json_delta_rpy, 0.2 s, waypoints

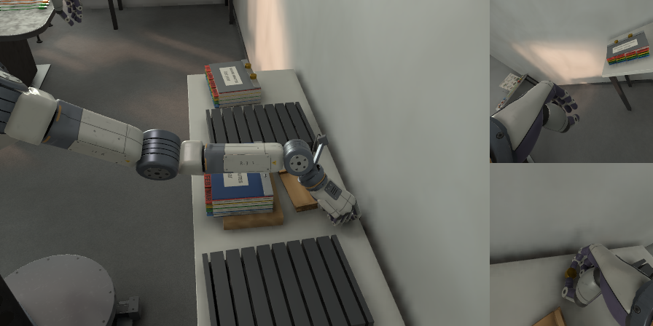R 599 -691 2, 18 -2 -98, 16 -99 4, 9, tips 18 29 107, 19 63 109, 6 45 63, -10 43 56, -22 42 51. L 500 290 283, 17 0 -99, -99 0 -17, 10, tips 15 -35 124, 21 -59 126, 4 -60 125, -12 -60 121, -28 -62 109. Base. Camera -105 -1003 818, 56 51 -65, 68 -74 0

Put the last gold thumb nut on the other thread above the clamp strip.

{"right": {"position": {"x": -10.5, "y": 19.2, "z": 28.0}, "rotation": {"roll": 0.0, "pitch": 0.0, "yaw": 6.0}, "grip": 0.00, "thumb": {"thumb_x": 0.3, "thumb_y": 10.8, "thumb_z": -4.9}, "index": {"index_x": 1.5, "index_y": -13.0, "index_z": -7.1}, "middle": {"middle_x": 0.0, "middle_y": 0.0, "middle_z": -0.1}, "ring": {"ring_x": -0.1, "ring_y": 0.6, "ring_z": -0.3}, "little": {"little_x": 0.7, "little_y": -0.6, "little_z": 0.0}}, "left": {"position": {"x": -0.4, "y": 0.3, "z": 0.1}, "rotation": {"roll": 0.1, "pitch": -0.1, "yaw": 0.0}, "grip": 0.11, "thumb": {"thumb_x": 0.1, "thumb_y": 0.3, "thumb_z": 0.1}, "index": {"index_x": 0.0, "index_y": -0.2, "index_z": 0.1}, "middle": {"middle_x": 0.0, "middle_y": -0.2, "middle_z": 0.1}, "ring": {"ring_x": 0.0, "ring_y": -0.3, "ring_z": 0.1}, "little": {"little_x": -0.3, "little_y": -0.5, "little_z": 0.2}}}
